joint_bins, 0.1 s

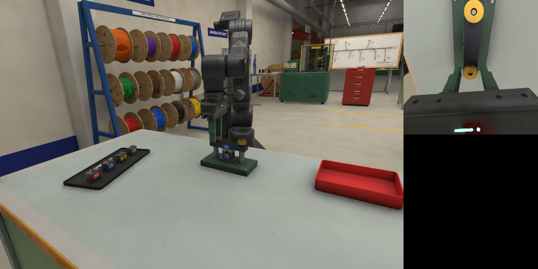R joints 16 29 74 0 77 104, 527 -206 1018, -1 0 -100, 87 -50 0, 38. Torso joints 391. Base. Camera 1241 -298 1257, -95 6 -30, 8 100 -5

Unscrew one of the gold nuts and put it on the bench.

128 128 128 128 128 133 0 128 128 128 128
